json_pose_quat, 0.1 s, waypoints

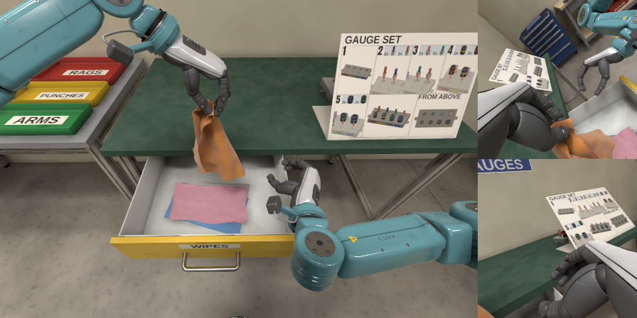R 467 -98 922, 74 46 -49, 60 -78 18, 35, tips 15 22 124, 21 72 125, 4 72 125. L 521 59 1062, 0 0 -100, -20 98 0, 0, tips 18 -44 123, 23 -58 126, 5 -52 123. Base. Head 0 49. Camera 166 0 1311, 66 0 -75, 0 -100 0
{"right": {"position": [0.467, -0.098, 0.922], "rotation": [0.088, -0.802, -0.322, -0.496], "gripper": 0.035, "thumb": [0.015, 0.022, 0.124], "index": [0.021, 0.072, 0.125], "middle": [0.004, 0.072, 0.125]}, "left": {"position": [0.521, 0.059, 1.062], "rotation": [0.002, 0.100, -0.995, 0.000], "gripper": 0.000, "thumb": [0.018, -0.044, 0.123], "index": [0.023, -0.058, 0.126], "middle": [0.005, -0.052, 0.123]}, "base": [0.000, 0.000, 0.000], "head": [0.000, 0.850]}

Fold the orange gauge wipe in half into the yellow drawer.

{"right": {"position": [0.466, -0.081, 0.916], "rotation": [0.096, -0.793, -0.266, -0.539], "index": [0.021, 0.071, 0.125]}, "left": {"position": [0.531, 0.054, 1.082], "rotation": [0.002, 0.070, -0.998, 0.004], "thumb": [0.019, -0.066, 0.112], "index": [0.020, -0.039, 0.117], "middle": [0.005, -0.048, 0.121]}, "head": [0.011, 0.850]}
